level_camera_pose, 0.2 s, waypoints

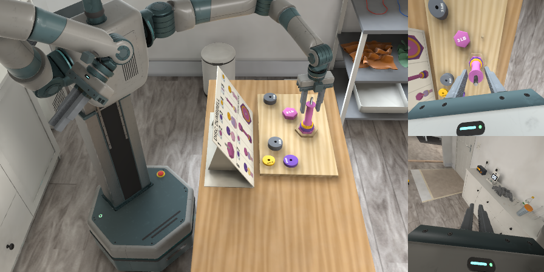R -432 754 788, -66 52 -55, -70 -16 69, 14. L 372 1148 1235, 0 100 0, 99 0 14, 52. Base. Camera 1290, -4 72 69, 100 5 0
R392689447434552445430484569014 L593787559500600500599500514052 B500500500

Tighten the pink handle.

R392689447434552445429484569014 L593787559500600500600500504052
